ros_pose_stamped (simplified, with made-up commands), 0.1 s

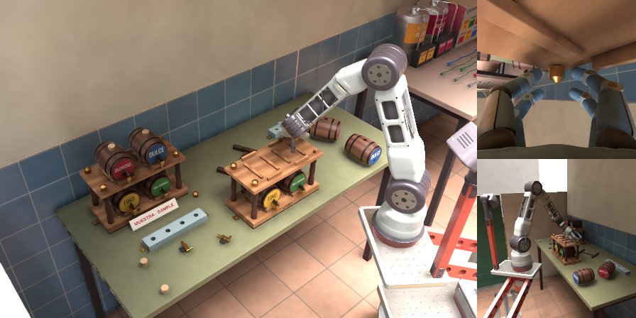R 607 -407 217, -13 -76 -63, 99 -16 -1, 42, tips 18 -29 147, 18 29 146, -18 28 146, -18 -29 146. Base. Camera 925 1134 1329, -5 -78 -63, -100 6 0
pose: {position: {x: 0.6073, y: -0.4067, z: 0.2172}, orientation: {x: 0.686, y: 0.587, z: -0.329, w: 0.275}}
gripper: {position: 0.0416}
thumb: {thumb_x: 0.0179, thumb_y: -0.0286, thumb_z: 0.1467}
index: {index_x: 0.0184, index_y: 0.0290, index_z: 0.1464}
middle: {middle_x: -0.0184, middle_y: 0.0285, middle_z: 0.1462}
ring: {ring_x: -0.0184, ring_y: -0.0287, ring_z: 0.1463}
base: {forward: 0.0000, left: 0.0000, turn_left: 0.000}

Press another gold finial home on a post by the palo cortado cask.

pose: {position: {x: 0.6074, y: -0.4067, z: 0.2320}, orientation: {x: 0.687, y: 0.587, z: -0.329, w: 0.275}}
gripper: {position: 0.0414}
thumb: {thumb_x: 0.0179, thumb_y: -0.0288, thumb_z: 0.1467}
index: {index_x: 0.0184, index_y: 0.0295, index_z: 0.1461}
middle: {middle_x: -0.0184, middle_y: 0.0280, middle_z: 0.1462}
